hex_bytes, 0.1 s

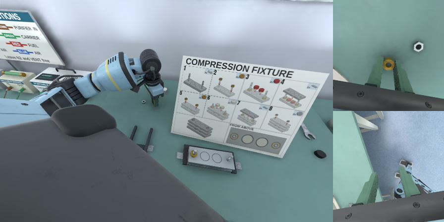R 427 299 -137, 1 100 0, -16 1 -99, 41. L -57 443 432, 1 100 1, -47 -1 88, 21. Base. Head 39 50. Camera 471, 0 76 65, 100 0 0

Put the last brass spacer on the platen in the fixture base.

800800800800800800A008BC7CD749800800800FF3800800800800800
